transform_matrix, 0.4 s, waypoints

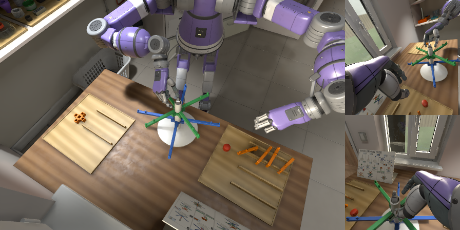R 463 -83 248, 19 50 -84, 94 -34 1, 28, tips 15 17 125, 15 76 125, 6 44 74, -10 40 66. L 565 242 318, -16 -20 -97, -46 88 -11, 24, tips 15 -28 124, 24 -66 125, 6 -66 125, -10 -40 66. Base. Camera 930 -16 918, -51 -8 -86, -14 99 -1
right matrix: 0.287 0.939 0.189 0.463 0.793 -0.344 0.503 -0.083 0.538 0.006 -0.843 0.248; gripper: 0.028; thumb: 0.015 0.017 0.125; index: 0.015 0.076 0.125; middle: 0.006 0.044 0.074; ring: -0.010 0.040 0.066
left matrix: -0.871 -0.464 -0.164 0.565 -0.430 0.879 -0.205 0.242 0.239 -0.108 -0.965 0.318; gripper: 0.024; thumb: 0.015 -0.028 0.124; index: 0.024 -0.066 0.125; middle: 0.006 -0.066 0.125; ring: -0.010 -0.040 0.066
base: 0.000 0.000 0.000

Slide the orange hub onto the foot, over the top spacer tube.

right matrix: 0.288 0.937 0.199 0.477 0.790 -0.350 0.503 -0.145 0.541 0.012 -0.841 0.254; gripper: 0.030; thumb: 0.015 0.015 0.125; index: 0.015 0.079 0.125; middle: 0.006 0.043 0.073; ring: -0.010 0.041 0.065
left matrix: -0.871 -0.464 -0.164 0.566 -0.430 0.879 -0.204 0.242 0.239 -0.107 -0.965 0.318; gripper: 0.025; thumb: 0.015 -0.027 0.124; middle: 0.006 -0.067 0.125; ring: -0.010 -0.041 0.066
base: 0.000 0.000 -0.001
